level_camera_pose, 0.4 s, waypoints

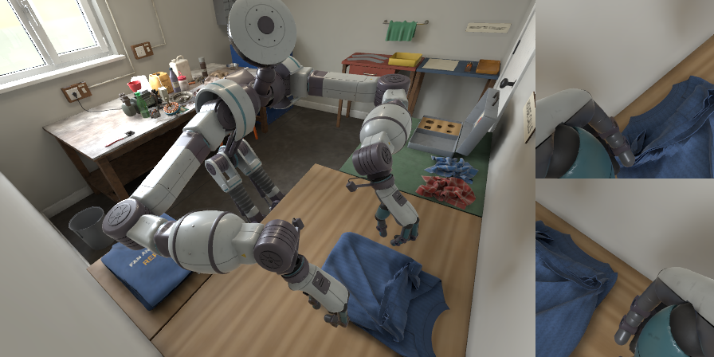R 90 668 285, -1 100 4, 84 3 -53, 16, tips 21 40 153, 30 76 154, 6 77 154. L 324 651 484, -1 100 0, -69 0 72, 16, tips 21 -40 153, 30 -76 154, 6 -77 155. Base. Camera 797, -5 63 77, 100 8 0
R522667321499600504584503447016t500500500i500500500m500500500 L581663371499600500431500572016t500500500i500500500m500500500 B500500500

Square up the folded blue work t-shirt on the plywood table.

R546662330501600499585499447016 L581664371499600499431500572017m500501501
